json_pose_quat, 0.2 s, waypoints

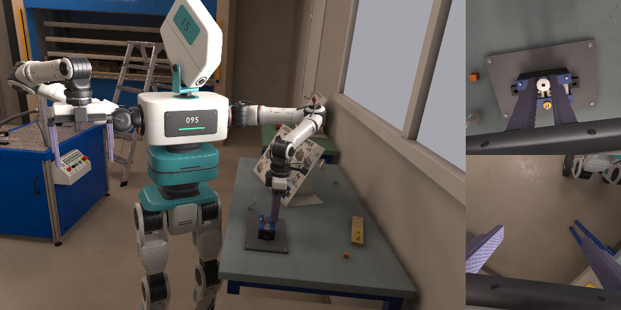R 284 -370 325, 0 0 -100, 0 100 0, 128. L 398 233 80, 0 -1 -100, 86 -51 0, 20. Base. Camera 1260 -378 678, -84 42 -33, 43 90 6
{"right": {"position": [0.284, -0.370, 0.325], "rotation": [0.000, 0.000, 1.000, 0.000], "gripper": 0.128}, "left": {"position": [0.398, 0.233, 0.080], "rotation": [0.003, 0.868, 0.497, -0.001], "gripper": 0.020}, "base": [0.000, 0.000, 0.000]}

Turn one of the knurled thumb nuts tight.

{"left": {"position": [0.397, 0.233, 0.079], "rotation": [0.003, 0.894, 0.449, -0.001], "gripper": 0.000}}
